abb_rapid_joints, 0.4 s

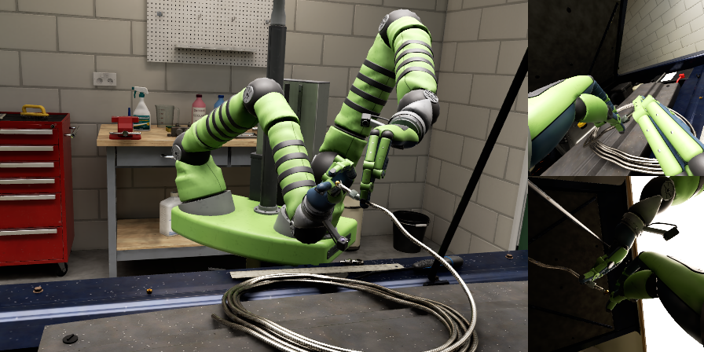R joints -72 75 -20 83 25 -95 -54, 540 413 180, 94 17 29, -34 45 82, 4, tips 16 27 146, 15 58 144, 6 34 82. L joints 15 -11 -16 124 -86 -22 60, 545 482 166, 54 -8 -84, -84 -9 -54, 0, tips 14 -32 146, 14 -50 144, 6 -36 66. Torso joints 438. Camera 1301 707 368, -86 -47 -22, -49 87 5
T_ROB_R: MoveAbsJ [-72.4,74.8,-20.3,83.3,25.1,-94.8,-54.1], vmax, fine, tool0;
T_ROB_R: g_MoveTo 3.7;
T_ROB_R: Set_thumb [16.1,27.3,146.4];
T_ROB_R: Set_index [15.1,57.7,144.1];
T_ROB_R: Set_middle [5.8,34.2,82.1];
T_ROB_L: MoveAbsJ [15.0,-10.7,-16.2,123.7,-86.2,-21.8,59.9], vmax, fine, tool0;
T_ROB_L: g_MoveTo 0.0;
T_ROB_L: Set_thumb [14.2,-32.1,146.2];
T_ROB_L: Set_index [14.1,-50.2,143.9];
T_ROB_L: Set_middle [6.4,-36.4,65.7];
Set_torso [437.8];

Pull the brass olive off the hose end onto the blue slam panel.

T_ROB_R: MoveAbsJ [-73.2,76.2,-20.3,80.2,26.0,-91.3,-58.3], vmax, fine, tool0;
T_ROB_R: g_MoveTo 3.1;
T_ROB_R: Set_thumb [15.3,24.5,145.8];
T_ROB_R: Set_index [14.8,57.5,144.1];
T_ROB_R: Set_middle [5.4,33.6,82.0];
T_ROB_L: MoveAbsJ [15.0,-10.7,-16.2,123.7,-86.4,-21.7,60.1], vmax, fine, tool0;
T_ROB_L: g_MoveTo 0.4;
T_ROB_L: Set_thumb [15.6,-47.4,145.2];
T_ROB_L: Set_index [16.5,-35.9,137.6];
T_ROB_L: Set_middle [7.2,-36.7,65.4];
